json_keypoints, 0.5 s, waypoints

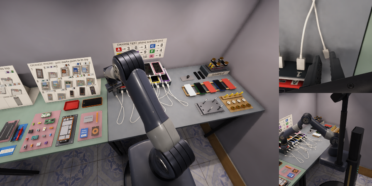R 572 221 44, -1 0 -100, -39 92 0, 18. Base. Head -11 52. Camera 15 140 735, 60 -12 -79, -19 -98 0
{"arm": {"points": [572.8, 221.7, 164.0, 579.7, 203.8, 44.0, 564.7, 238.6, 43.9]}, "base": [0.0, 0.0, 0.000], "head": [-0.190, 0.909]}

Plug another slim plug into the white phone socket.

{"arm": {"points": [572.4, 222.0, 131.8, 578.9, 203.9, 11.8, 564.5, 239.0, 11.7]}, "head": [-0.191, 0.908]}
